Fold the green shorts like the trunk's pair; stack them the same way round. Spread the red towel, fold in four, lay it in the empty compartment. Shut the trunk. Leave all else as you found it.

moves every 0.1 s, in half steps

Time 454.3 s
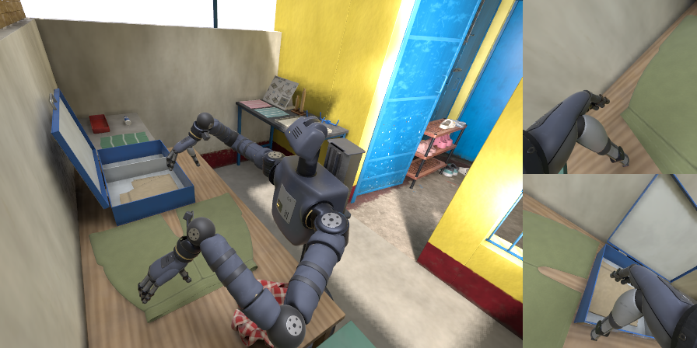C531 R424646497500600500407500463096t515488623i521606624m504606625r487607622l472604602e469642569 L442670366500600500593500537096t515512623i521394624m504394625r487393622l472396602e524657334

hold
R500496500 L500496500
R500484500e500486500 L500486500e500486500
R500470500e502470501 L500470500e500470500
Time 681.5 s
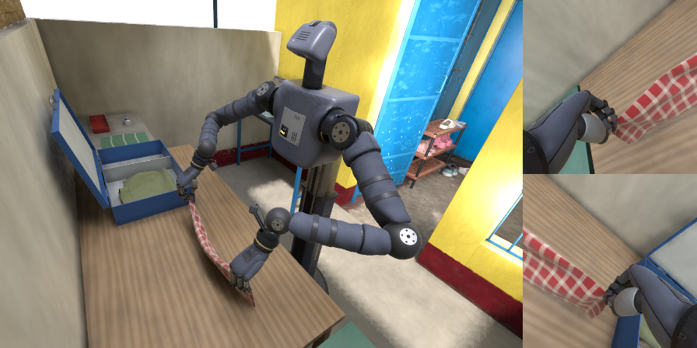C531 R435666466507600504417508445000t518547622i516560626m504550624r487549622l472551609e448614559 L497666370507600505584492554000t518454621i524442626m504447623r487449622l473447610e595614367

R481534487504500493500 L482536489503500495500
R479536486504500493500 L479536486504500493500
R473540485504500493500 L475540483504500491500
R470542482504500491500e494506469 L470542480506500491500
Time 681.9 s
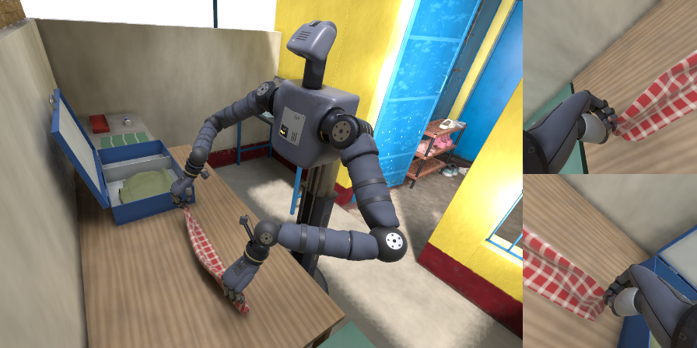C531 R430675463513599508417515446000t518547622i516560626m504550624r487549622l472551609e448617554 L492675367513599508583485554000t518454621i524442626m504447623r487449622l473447610e588619369

R468540479506500491500e491504464 L468542479506500491500
R466540479506500491500 L466540479504500491500
R466536479504500491500 L467536477504500493500
R466532479504500493500 L467532477506500493500
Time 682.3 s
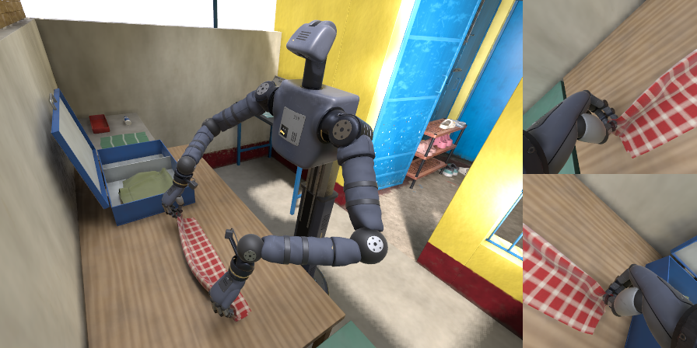C531 R423683458520597512419523447000t518547622i516560626m504550623r487549622l472551609e446618546 L485683363519597513582477553000t518454621i524442626m504447623r487449622l473447610e578624370

R466528479506500493500 L468528479506500493500
R466526479506500493500 L468526479504500493500
R466526479504500493500 L467526477504500493500
R464524478504500493500 L465524476504500493500
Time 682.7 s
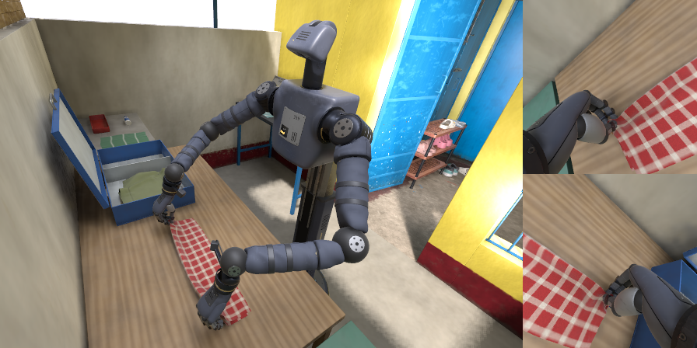C531 R416689454525595516420530447000t518547622i516560626m504550623r487549622l472551609e445619536 L478689358525595517580470552000t518454621i524442626m504447623r487449622l473447610e567626372

R464524478504500493500 L465522476504498493500
R464522478504500493500 L465522476504498493500
R468518481506500493500 L469520477504500493500
R472516482505500495500 L472516480504500493500
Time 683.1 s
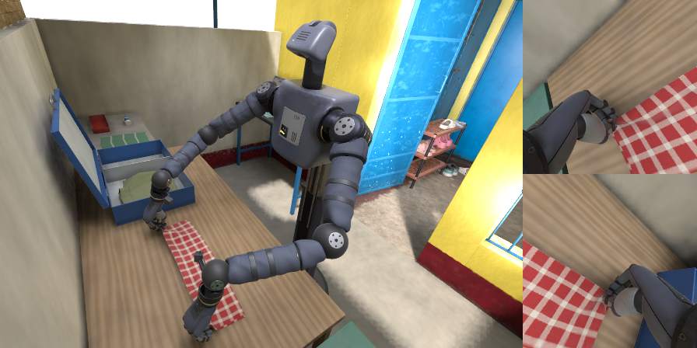C531 R408693449531593520422537449000t518547622i516560626m504550623r487549622l472551609e445619525 L471694353530593520578464551000t518454621i524442626m504447623r487449622l473447610e554625374

R475512485503500495500 L477512484504500493500
R482508489504500493500 L482508489504500493500
R491504496 L491504494
R498502499
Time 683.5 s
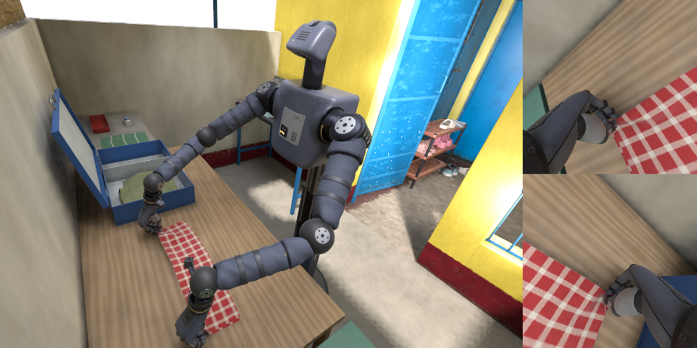C531 R405695447534591522424541450000t518547622i516560626m504550623r487549622l472551609e446618516 L468695351534591523576459550000t518454621i524442626m504447623r487449622l473447610e545623376

hold
R502498501
hold
hold
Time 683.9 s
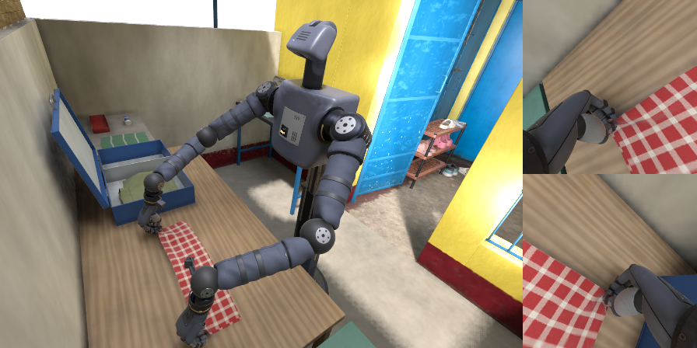C531 R405695447534591522424541450000t518547622i516560626m504550623r487549622l472551609e446618516 L468695351534591522576459550000t518454621i524442626m504447623r487449622l473447610e545624376

hold
Rt501521489i504478492m501496498r500501500l500501500 Lt501479490i496518493m500504498r500499500
R500500500t499510495i504484494m500500499r500504500l500504500 Lt499490496i496512496m500501500r500497500l499497500
Rt497496501i503492497m500505501r500507500l500506500 Lt498503501i497505498m500498501r500494500l500495500
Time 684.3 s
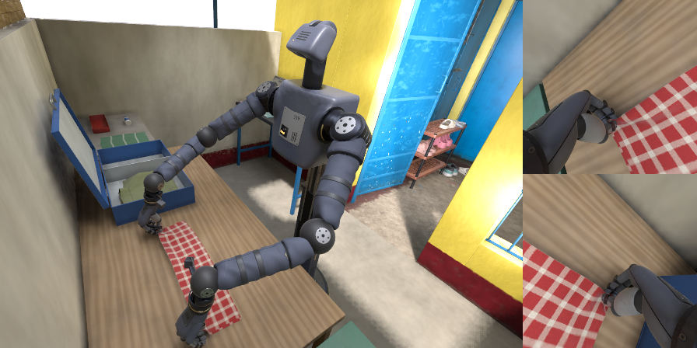C531 R405695447534591522424541450000t520546622i520560627m504550623r487551622l472553609e446618516 L468695351534591522576459550000t517455622i522441626m504446624r487447622l472445610e545624376

Rt495490502i501497498m499507502r500507500l500507500 Lt497509503i498502500m500496502r500494500
Rt494489503i501496499m500507503r500505500l500505500 Lt498510502i499502499l500496500
Rt495491502m500505502r500503500 Lt498508502
R500498500t498494501i501503500m500505500r500504500l500504500 L498498499t500506501i500497500m500496500r500497500l500496500
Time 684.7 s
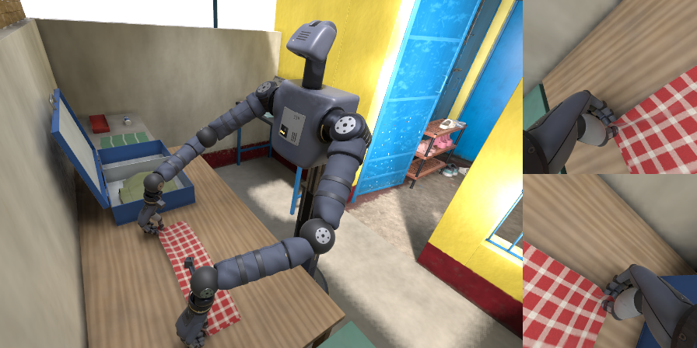C531 R405695447534591522424541450007t514535625i521557625m504558626r487557622l472559609e446618516 L468695351534591522576459550007t515465624i521444625m504443626r487442622l472441610e545624376

R498498499t500497500i500503500m500503500 Lt500503500m500497500
R496500499t501497500i500506500m500504500r500505500l500506500 L496500499t500504500i500494500m500495500r500495500l500495500
R496500499 L497500497i500496500
R497498497t501495500i500505500m500505500r500505500l501505500 L497498497t500505500i500495500m500495500r500494500l500495500
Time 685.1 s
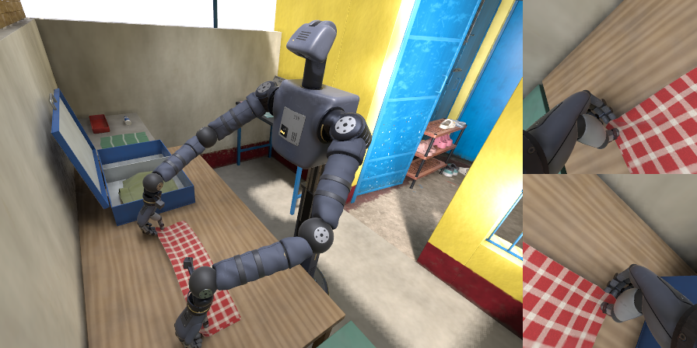C531 R405695447534591522424541450015t515532625i521562625m504562626r487562622l472565609e446618516 L468695350534591522576459550016t515469625i521438625m504438625r487438621l472436610e544623376

R495498497t500496500r500504500 L497498497r500496500
R495500497t500494500i500505500m500505500r500505500l500505500 L495498497t500505500i500495500m500495500r500495500l500494500
R493500496t500496500r500504500 L493500494
R489498495t500497500i500504500m500503500r500504500l500504500 L491500494t500503500i500496500m500497500r500497500
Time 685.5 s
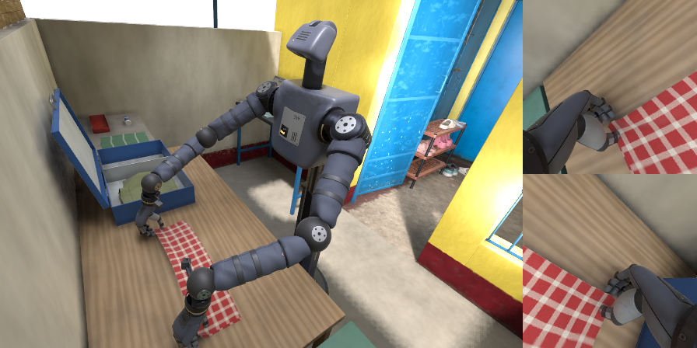C531 R403695446534591522424541450027t515526625i521568625m504568626r487568622l472570609e446618514 L466695349534591522576459550027t515474625i521432625m504432625r487432622l472429610e542623377

R485498494r500502500 L488500491m500498500
R480498491t500498500i500502500m500502500r500502500l500502500 L481498487t500502500i500498500m500498500r500498500l500498500
R474498487 L475496483
R474498487t500498500i500502500m500502500r500502500l500502500 L478498482t501503500i500498500m500498500r500498500l500498500
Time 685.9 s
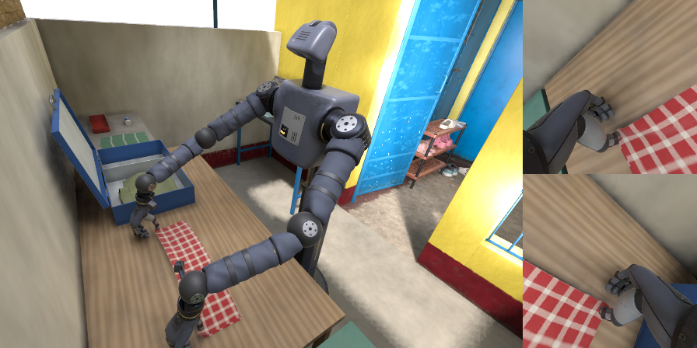C531 R398694444534591522424541450031t515524625i521570625m504570626r487571622l472573609e446616508 L462695346534591522576459550031t514476625i521430625m504430625r487430622l472427610e536620378

R478498488t500498500 L481498485
R488490491499496502500t500497500i500503500m500503500r500503500l500503500 L490490489498500501500t500502500i500498500m500498500r500498500l500498500
R502476492496488507500r500502500 L502478494494500507500
R512464495493482511500t500496500i500503500m500503500r500503500l500503500 L511464499493500513500t500502500i500498500m500498500r500498500l500498500
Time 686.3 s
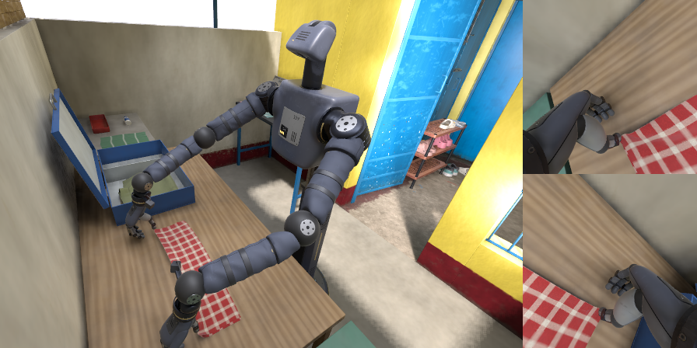C531 R396691442530593522426537444037t515521625i521573625m504573626r487574622l472575609e446614505 L460692344531593520578463551035t515478625i521428625m504428625r487427622l472425610e534618378

R520450495491480510500e480496561 L516448502492500514500e571508465
R522442495492478508500t500496500i500503500m500504500r500503500l500504500e479488557 L515442504493500513500t500502500i500498500m500498500r500498500l500498500
R520448495492478508500l500503500 L515448504493500513500
R515464498494482507500i500502500r500502500 L512464503493500511500t500501500
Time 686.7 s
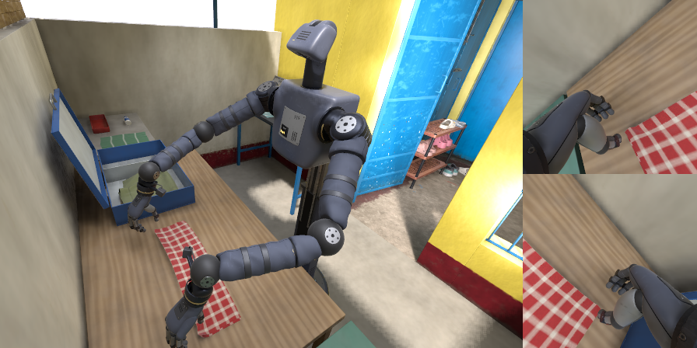C531 R400680441520596520433528431044t514517625i521576625m504577626r487577622l472579609e442613518 L463680344521597514581475553039t515480625i521426625m504426626r487425622l472424610e549620372

R508482500 L504482501
hold
hold
hold
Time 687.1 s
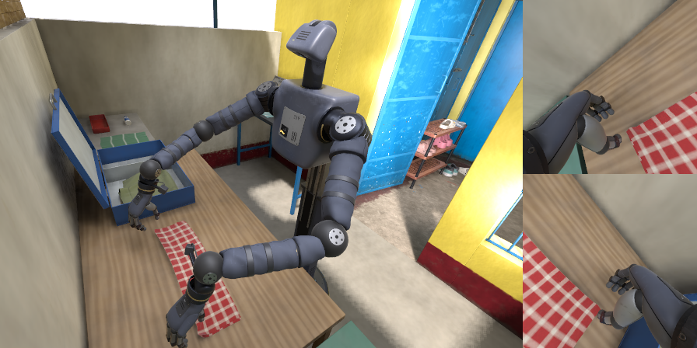C531 R401679441519596520435528430045t514517625i521577625m504577626r487577622l472579609e441612520 L463679344520597513581476553040t515480624i521426626m504426626r487425622l472423610e551620371

hold
hold
R499498498 L502498501
hold
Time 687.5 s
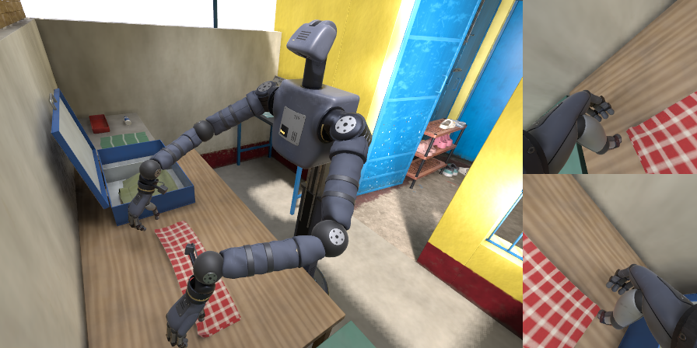C531 R401679440519596520435528430045t514517625i521577625m504577626r487577622l472579609e441612519 L464679345520597513581476553040t515480624i521426626m504426626r487425622l472423610e551620371

hold
hold
R517500490496486501500t501498500i500502500m500501500r500502500l500502500 L511490505498504506500
R534500480493472502500t501496500i500503500m500503500r500504500l500503500 L522480510496506509500
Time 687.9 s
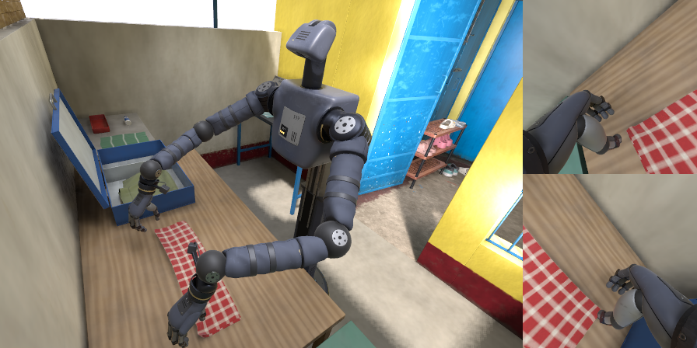C531 R403679439517597520440526425047t515516625i521578625m504578626r487578622l472581610e442613520 L465678345518598512583478552040t515480624i521426626m504426626r487425622l472423610e553620370

R544498474493466502500i500503500l500503500 L528476511495506511500
R547498471491466502500t500497500i500503500m500503500r500503500l500503500 L530472512495506511500
R549502470491466502500t500497500i500503500m500503500r500502500l500503500 L531472514495506511500
R550502468493468502500t500497500i500503500m500503500r500503500l500503500 L533470517495508511500
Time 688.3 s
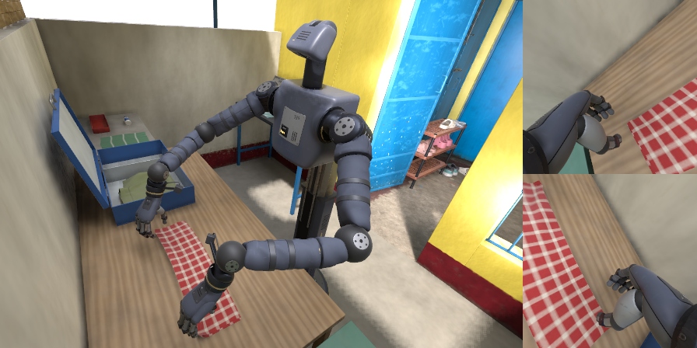C531 R413679432510598518460520410055t515512625i521582625m504582626r487582622l472585610e443615520 L471672348510599507587488549040t515480624i521426626m504426626r487425622l472423610e565620368

R552500466494468500500t500497500i500503500m500503500r500503500l500503500 L535468517495508511500
R555500465492466500500t500497500i500503500m500503500r500503500l500503500 L535468515495506511500
R557500465491466502500t500497500i500503500m500503500r500503500 L535468515495506511500
R554502467491468502500t500496500i500504500m500503500r500503500l501502499 L537468518495508511500
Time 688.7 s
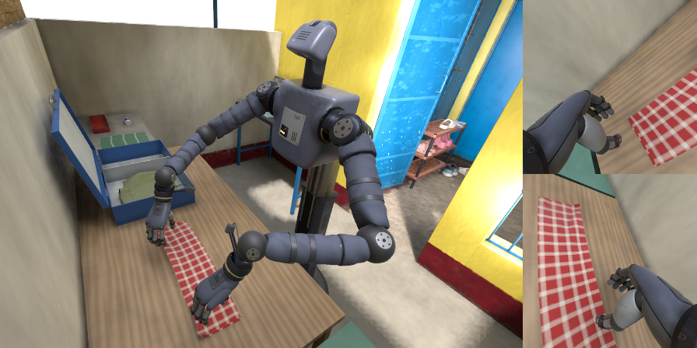C531 R424679425505599514484515402062t515508625i521585625m504585626r487586622l472589609e444617518 L478665351502600502590498544040t515480624i521426626m504426626r487425622l472423610e578617366

R552502466491468502500m500503500r500503500l501502499e505502483 L536468520495508511500
R550502468493466502500t500496500i500504500m500504500r500504500l500503499 L535468517495506511500
R545500470493466502500l500503499 L533470517495506511500
R544502474492468500500t500496500i500504500m500504500r500504500l500503499 L533472517495506511500
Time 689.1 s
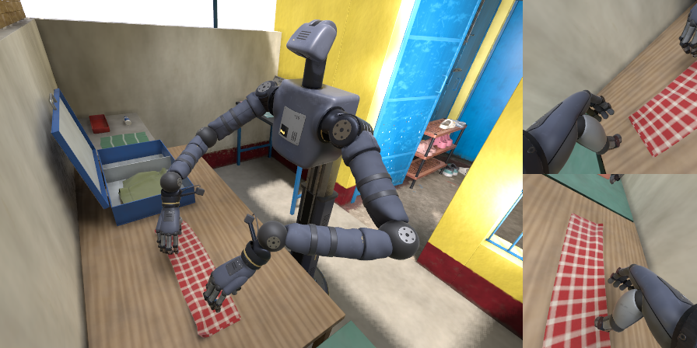C531 R435680417501600509509509401070t515504625i521590625m504589626r487590622l473592608e446617514 L486658355493600498592507540040t515480624i521426626m504426626r487425622l472423610e591612365

R539502477492468500500 L531474514495508511500
R534504480493468502500t500497500m500503500r500503500 L529476514495508511500
R531510483494472500500i500501500l500501500 L527478515496508509500
R529518485496478499500t500498500i500502500l500502499 L525478515497508510500
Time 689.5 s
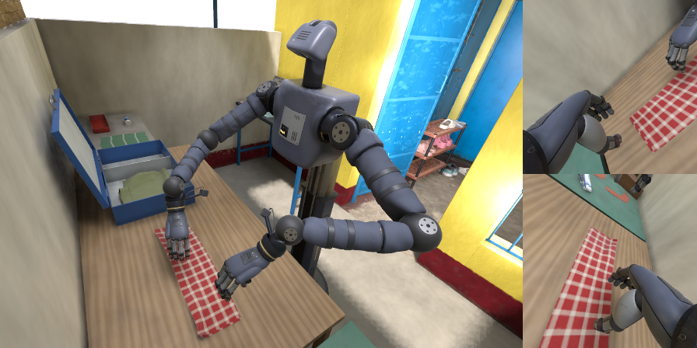C531 R442681413499600504531504405076t515501625i521592626m504593626r487593622l472594607e448619510 L492653358485599494593516534040t515480624i521426626m504426626r487425622l472423610e601604364

R527526484497480497500 L525478515497508512500
R524534486497480497500t500498500i500502500m500502500r500502500l500502499 L525480515497510512500
R522538487496480499500 L523482514497510512500
R520538489496480499500i500501500 L521484514497508510500
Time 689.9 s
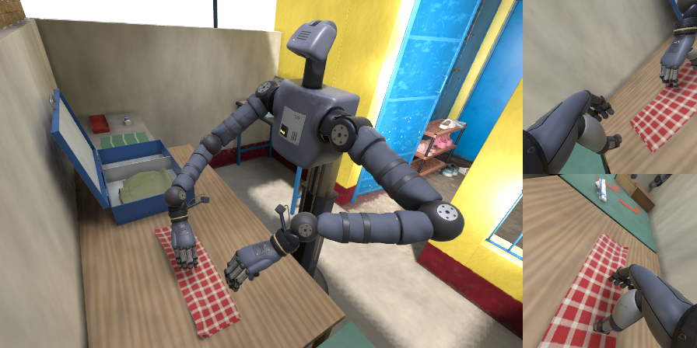C531 R447689410500600502545502411081t515499625i521594626m504594626r487595622l473594608e452622504 L496648361476597493593525527040t515480624i521426626m504426626r487425622l472423610e609594364

R515534491496478499500t500499500 L518488511497508510500
R510528494498480499500 L512490509497510510500
R505516497498488499500 L507496506498506506500
hold
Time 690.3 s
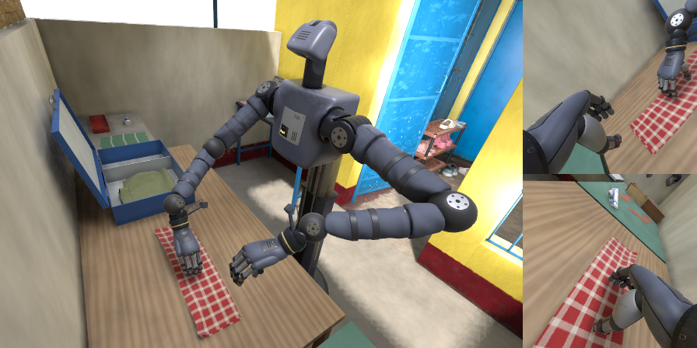C531 R450694409500600500555500416082t515498625i521595626m504595626r487595622l473594607e456623499 L499647363470595493593531522040t515480624i521426626m504426626r487425622l472423610e612587364

L500500500
hold
hold
hold
R500506500
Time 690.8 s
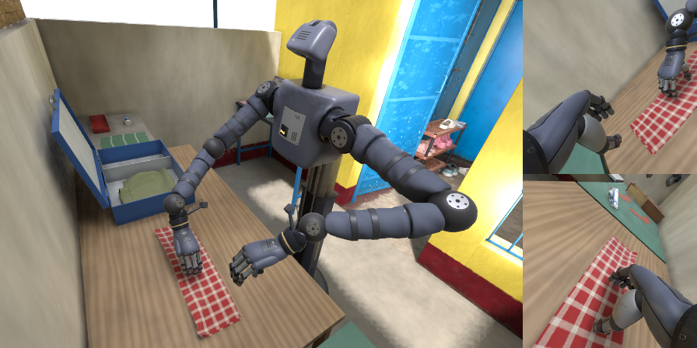C531 R449694409500600500555500416082t515498625i521595626m504595626r487595622l473594607e456623499 L498647363470595493593531522040t515480624i521426626m504426626r487425622l472423610e612587364

R500514500
R500518500
R498518499
R498518499
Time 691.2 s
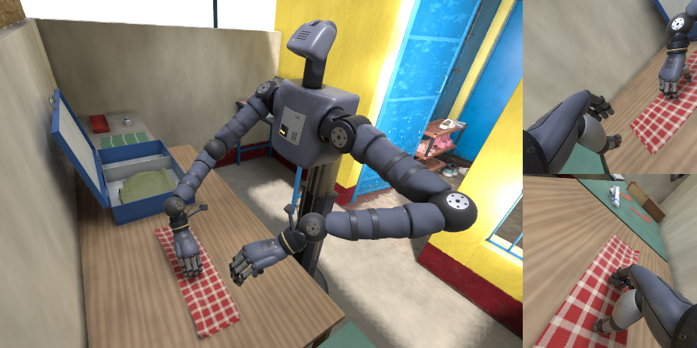C531 R449697409500600500555500416082t515498625i521595626m504595626r487595622l473594607e458624497 L498647363470595493593530522040t515480624i521426626m504426626r487425622l472423610e612587364

R500514500
R499510502m500501500
R499508502
Rt500501500m500502500
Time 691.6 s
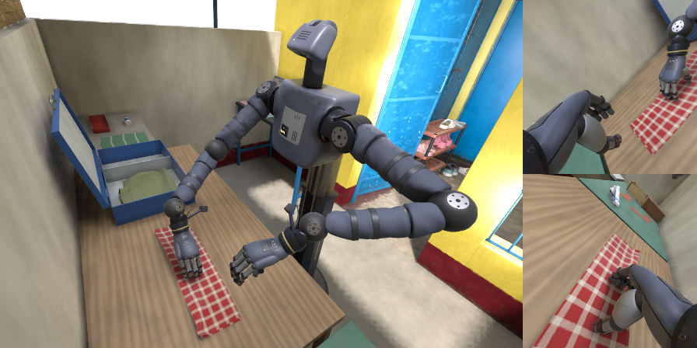C531 R449698408500600499555499416082t515498625i521595626m504594625r487595622l473594607e458624497 L499646363470595493593531522040t515480624i521426626m504426626r487425622l472423610e612587364

hold
R499508502t500504500i500497500m500499500r500497500l499500500
Rt500509501i499496500m500497500r500494500l500497501
Rt501519501i499491501m500494500r500494500l500497501
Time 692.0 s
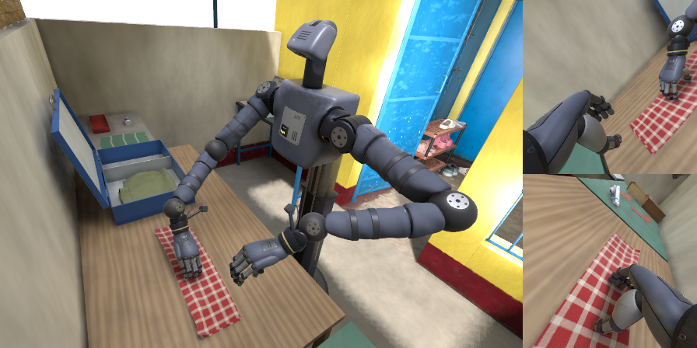C531 R449698408500600499555499416079t515499624i521593625m504594625r487592622l473592608e458624497 L499647363470595493593531522040t515480624i521426626m504426626r487425622l472423610e612587364

Rt501525500i499488501m500492500r500495500l500498501
Rt501525499i500488500m500492500r500497500l499500500
Rt501522497i500488499m500492500r500495500l499498500
Rt501513497i500489498m500490499r500490500l500491500
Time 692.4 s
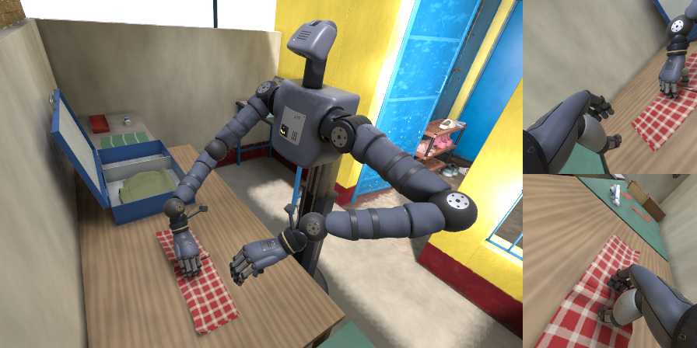C531 R449698408500600500555500416045t515523624i521581626m504584625r487587622l473588609e458624496 L499647363470595493593531522040t515480624i521426626m504426626r487425622l472423610e612587364

Rt500505499i500490499m500489500r500486500l500487500
Rt500499500r500488500l500488499
Rt500496501m500495501r500491500l500492500
Rm500497500r500495500l500495500
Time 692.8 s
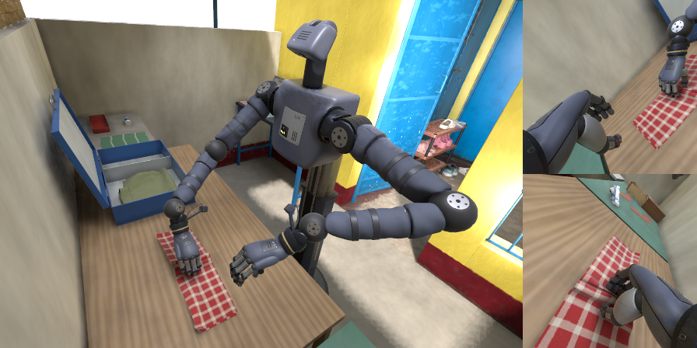C531 R449698408500600499555499416031t516528623i520573625m504574625r487572622l473573609e459624496 L499647363470595493593531522040t515480624i521426626m504426626r487425622l472423610e612587364

Rt499494501i500501500m500500501r500501500l500501501
Rt499489501i500507500m500506500r500508500l500509500
Rt499485501i500510500m500509500r501511500l501510500
Rt500485501i501510501m500510501r500510500l500509499
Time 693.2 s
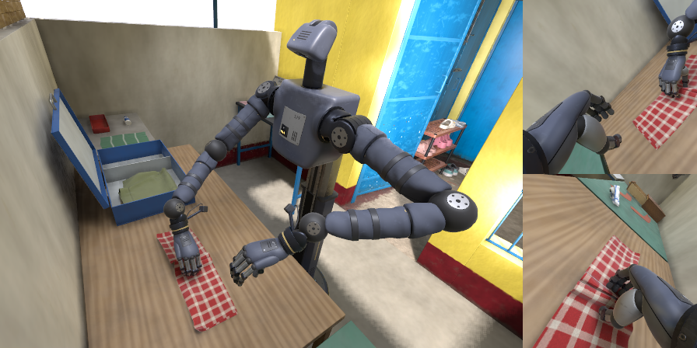C531 R449698408500600499555499416042t515521624i521577625m504577625r487577622l473579610e458624496 L499647363470595493593531522040t515480624i521426626m504426626r487425622l472423610e612587364

Rt500487501i501507501m500508501l500506499
Rt500489501i501505501
Rt500492500i500503500m500504500l500502500
Rt500501500i500498500m500498500r500497500l500497500
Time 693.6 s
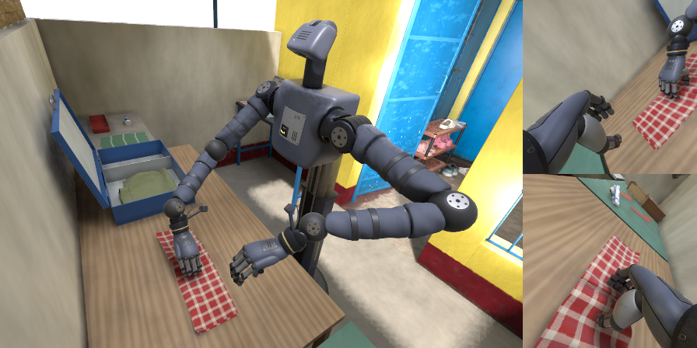C531 R449698408500600500555500416060t515509625i521584626m504584625r487583622l473585609e458624496 L499647363470595493593531522040t515480624i521426626m504426626r487425622l472423610e612587364

Rt501511499i500496499m500498500r500496500l500495500
Rt501523497i500490499m500495499
Rt502534493i499485498m500492499
Rt502531492i499484498m500490499r500496500l500497500
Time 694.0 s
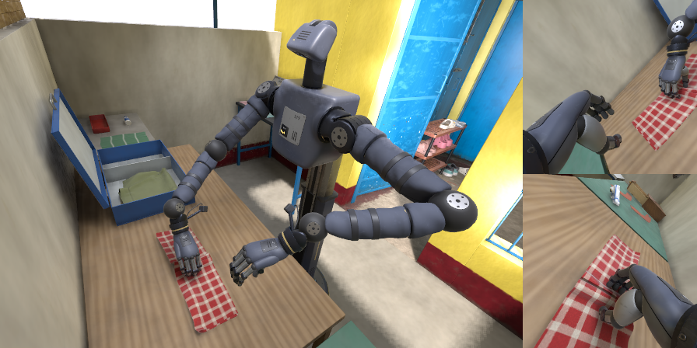C531 R449698408500600500555500416033t516529622i521576625m504579624r487579622l473580609e458624496 L499647363470595493593531522040t515480624i521426626m504426626r487425622l472423610e612587364

Rt501516495m500491499r500493500l500494500
Rt500501501m500493500r500490500l500491500
Rt499494504i500498500l500492500
Rt499490505i500501501m500499501r500497500l500497500
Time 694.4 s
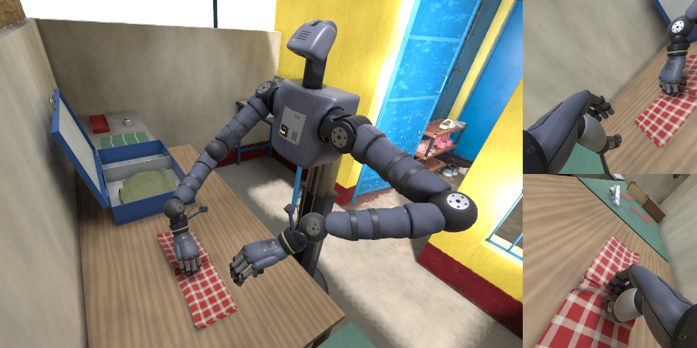C531 R449699408500600499555499416009t517543618i520565623m504569623r487571622l472573609e459624496 L499647363470595493593531522040t515480624i521426626m504426626r487425622l472423610e612587364

Rt499485504i501505501m500503501r500502500l500502500
Rt499482504i501507502m500504502r500505500l500505500
Rt499483503i501508502m500504502
Rt499484502i500506501m500504501
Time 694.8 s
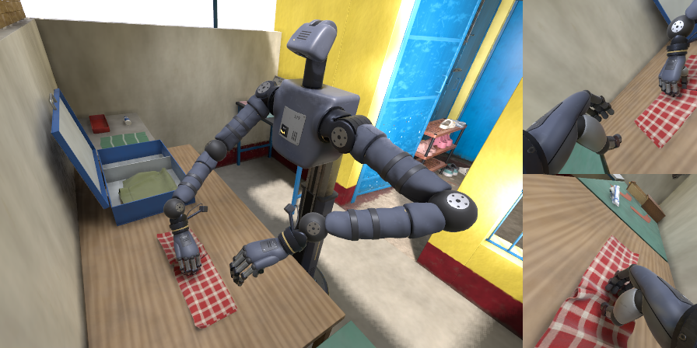C531 R449698408500600499555499416028t515528623i521571625m504572625r487573622l472575609e458624496 L499647363470595493593531522040t515480624i521426626m504426626r487425622l472423610e612587364

Rt499486502i500505501
Rt500488501
Rt500497501i500498500m500498500r500497500l500497500
Rt501507499i500495499r500494500l500495500
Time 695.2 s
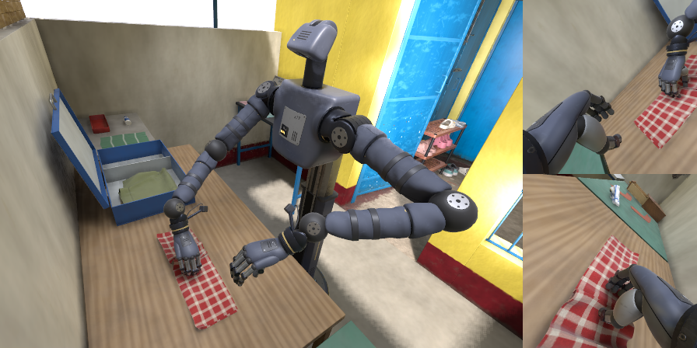C531 R449698408500600500555500416038t515521624i521574626m504574625r487573622l472575609e458624496 L499647363470595493593531522040t515480624i521426626m504426626r487425622l472423610e612587364

Rt501517497i500491498m500496499
Rt502524494i500488497m500494498l500497500
Rt502524493i500488497m500494498r500498499l500498500
Rt502518493i499489497m500493498r500497500l500496500
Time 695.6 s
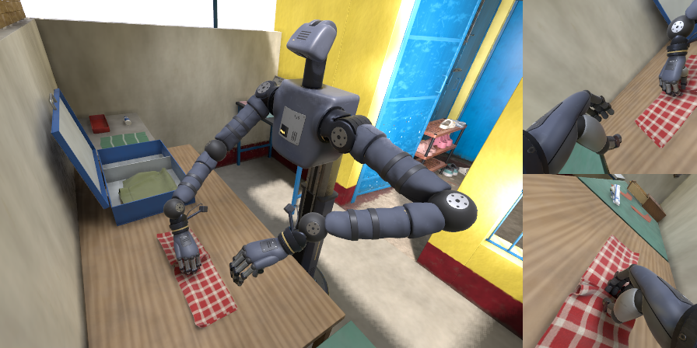C531 R449699408500600500555500416009t516541620i521563623m504567623r487568622l472570609e459624496 L498647363470595493593531522040t515480624i521426626m504426626r487425622l472423610e612587364

Rt501509497i499493499m500495500r500496500l500496500
Rt501508497i500492498m500495500r500496500l500496500
Rt501510497i500491498m500495500r500496500l500497500
Rt502513495i500489497m500494499r500497500l500497500
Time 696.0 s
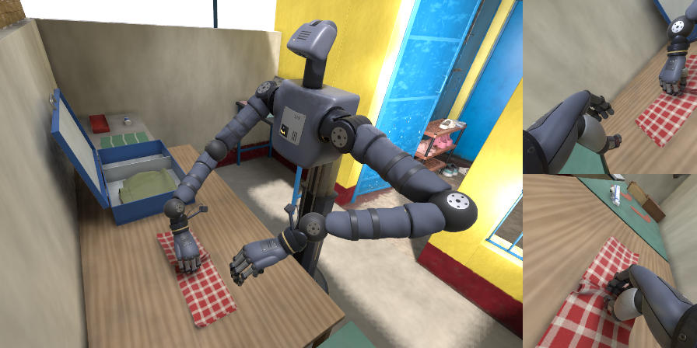C531 R449699408500600499555499416003t517544619i521561624m504563624r487563622l472565609e459624496 L499647363470595493593531522040t515480624i521426626m504426626r487425622l472423610e612587364

Rt502515493i499487496m500494498r500497500l500497500
Rt502516493m500493498r500497500l500497500
Rt502517492i499486495
Rm500493498r500498500l500498500
Rt502518491i500485495r500498500l500498500
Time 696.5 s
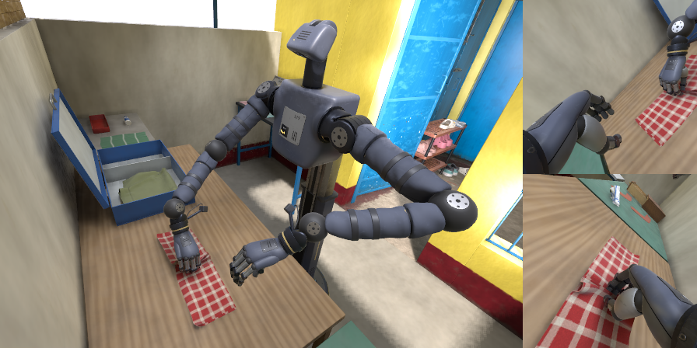C531 R449698408500600499555499417002t517544620i520561624m504561624r487559622l472560609e459624496 L499647363470595493593531522040t515480624i521426626m504426626r487425622l472423610e612587364

hold
Rm501493497
Ri500484495r500498499l501499500
Rt502519491
Rm500492498
Ri499484494m500492497l500499500
R499506504t501520490i499483494m500491497r501498500
R499504504t501521490l500498500
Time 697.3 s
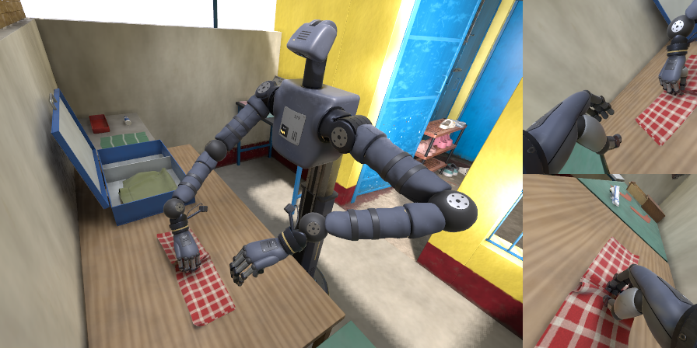C531 R449698408500600499555499416001t517544621i522560625m504560625r487556621l473558609e458624496 L499647363470595493593531522040t515480624i521426626m504426626r487425622l472423610e612587364

R499502504
R499498502
R499488502t502522489i498482493m501491496r500499500l500499500
R499476502
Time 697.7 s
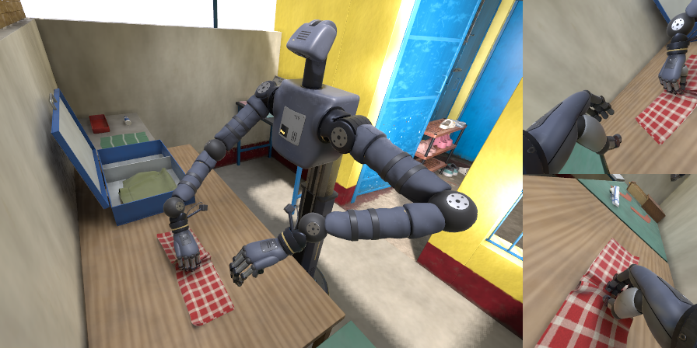C531 R449696409500600500555500416001t517545621i521560626m504560625r488555621l473556609e458624497 L498647362470595493593530522040t515480624i521426626m504426626r487425622l472423610e612587364

R499464502r500499500
R500454500m500491497e476484514
R500448500t502522489r500499500
R500446500l500499500
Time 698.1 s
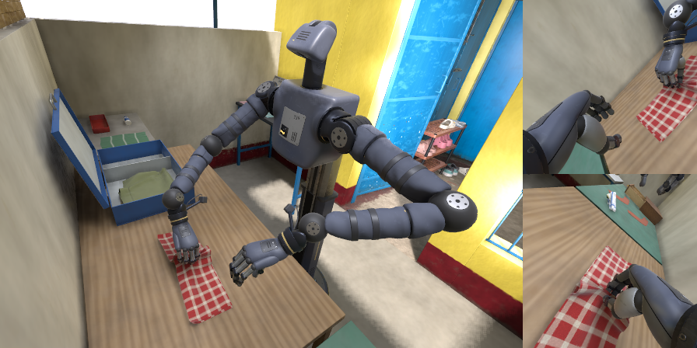C531 R449686409500600500555500416000t517544621i520561626m504559625r488554622l473556609e453621501 L498647363470595493593530522040t515480624i521426626m504426626r487425622l472423610e612587364

R500444500i500481493m501491496
R500446500r500499500
R500454500t502523488
R500464500i498481492m500490496l500499500
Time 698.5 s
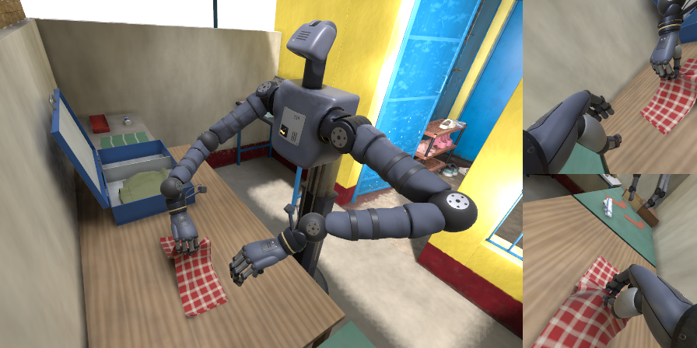C531 R449676409500600500555500416000t518544622i522560626m505559625r488553622l473555609e449618503 L498647363470595493593531522040t515480624i521426626m504426626r487425622l472423610e612587364

R500480500
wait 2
Rr500499500
Ri500480492
hold
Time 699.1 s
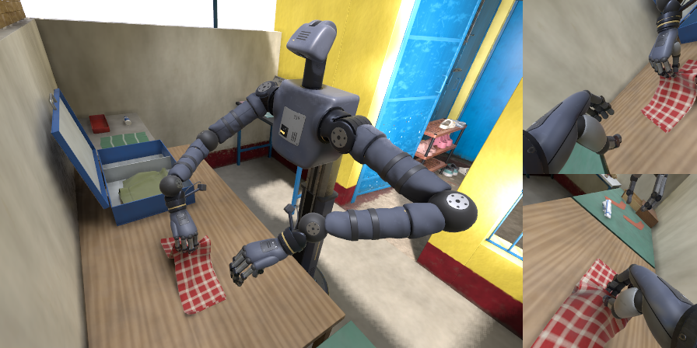C531 R449674409500600500555500416000t517544622i521560626m504559625r488553622l472554609e449617504 L498647362470595493593530522040t515480624i521426626m504426626r487425622l472423610e612587364

hold
R499502502t501524488
hold
hold
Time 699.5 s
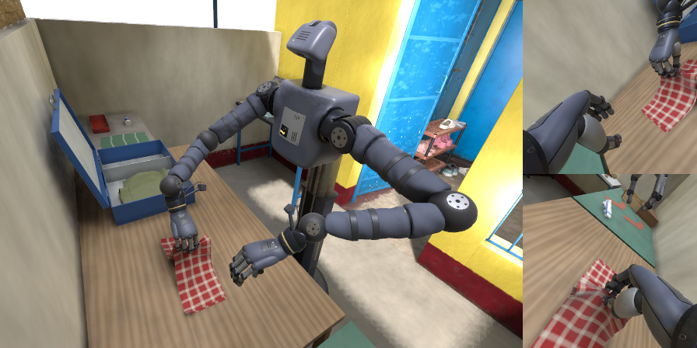C531 R449674409500600500555500416000t518544622i523560626m504559626r488552622l472554609e449617504 L498647363470595493593530522040t515480624i521426626m504426626r487425622l472423610e612587364

hold
hold
R502478501
R502456501
R500440500
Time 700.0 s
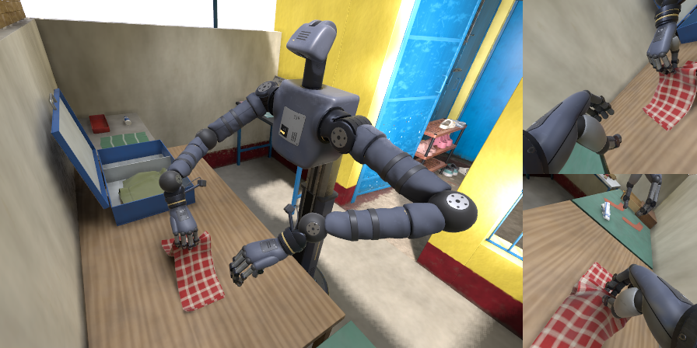C531 R449668409500600500555500416000t518544622i523560626m504559626r488552622l472554609e447616505 L498647362470595493593530522040t515480624i521426626m504426626r487425622l472423610e612587364

R499436502e480472505
R499430502e478466505
R499428502
R500428500
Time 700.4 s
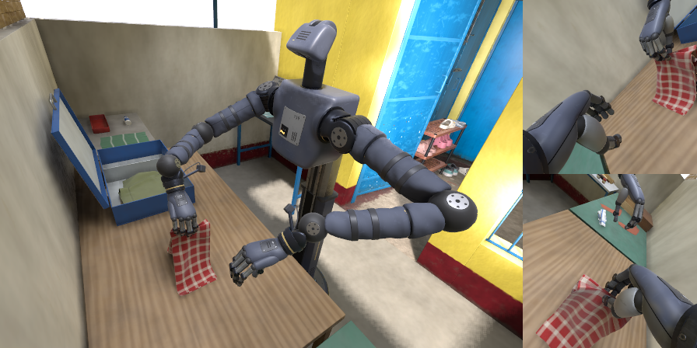C531 R449653409500600500555500416000t518544622i523560626m504559626r488552622l472554609e443609506 L498647363470595493593531522040t515480624i521426626m504426626r487425622l472423610e612587364

R498428499
R499432502
R499438502500502500500
R497444505500514500500
